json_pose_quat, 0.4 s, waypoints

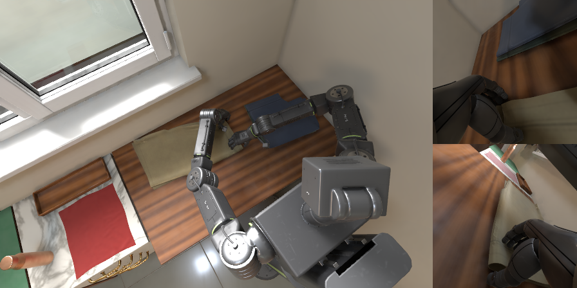R 437 -67 20, 4 9 -99, 40 91 10, 53, tips 12 7 105, 17 72 105, 4 72 105, -10 73 102, -23 75 92. L 586 -81 21, -3 7 -100, -36 93 8, 53, tips 13 -6 105, 18 -72 105, 3 -72 105, -11 -73 102, -23 -75 92. Base. Camera 133 207 1068, 33 -17 -93, -56 -83 -5
{"right": {"position": [0.437, -0.067, 0.020], "rotation": [0.011, 0.207, 0.977, 0.051], "gripper": 0.053, "thumb": [0.012, 0.007, 0.105], "index": [0.017, 0.072, 0.105], "middle": [0.004, 0.072, 0.105], "ring": [-0.010, 0.073, 0.102], "little": [-0.023, 0.075, 0.092]}, "left": {"position": [0.586, -0.081, 0.021], "rotation": [0.009, 0.185, -0.982, -0.039], "gripper": 0.053, "thumb": [0.013, -0.006, 0.105], "index": [0.018, -0.072, 0.105], "middle": [0.003, -0.072, 0.105], "ring": [-0.011, -0.073, 0.102], "little": [-0.023, -0.075, 0.092]}, "base": [0.000, 0.000, 0.000]}

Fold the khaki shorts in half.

{"right": {"position": [0.436, -0.067, 0.010], "rotation": [0.012, 0.206, 0.977, 0.051], "gripper": 0.054, "middle": [0.004, 0.073, 0.105]}, "left": {"position": [0.585, -0.082, 0.011], "rotation": [0.007, 0.179, -0.983, -0.047], "gripper": 0.054, "thumb": [0.013, -0.007, 0.105], "ring": [-0.010, -0.073, 0.102], "little": [-0.023, -0.074, 0.092]}}
